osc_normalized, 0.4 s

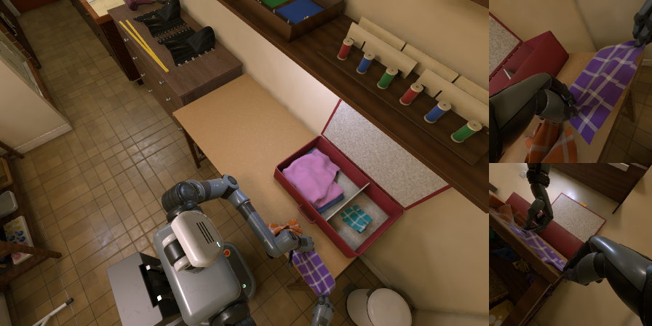R 412 -333 20, 59 34 -74, 64 37 68, 0, tips 17 41 124, 24 50 125, 6 45 123, -14 43 56. L 456 -130 27, -2 -1 -100, -91 41 1, 0, tips 17 -40 124, 25 -58 123, 6 -49 125, -14 -43 56. Base. Camera 132 -132 1218, 24 40 -88, 86 -51 0

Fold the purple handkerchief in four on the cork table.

[-0.007, 0.001, -0.002, 0.000, 0.000, 0.000, 1.00, 0.000, 0.000, 0.000, 0.000, 0.000, 0.000, 0.000, 0.000, 0.000, 0.000, 0.000, 0.000, 0.000, 0.000, 0.000, 0.000, 0.000, 0.000, 1.00, 0.000, 0.000, 0.000, 0.000, 0.000, 0.000, 0.000, 0.000, 0.000, 0.000, 0.000, 0.000, 0.000, 0.000, 0.000]
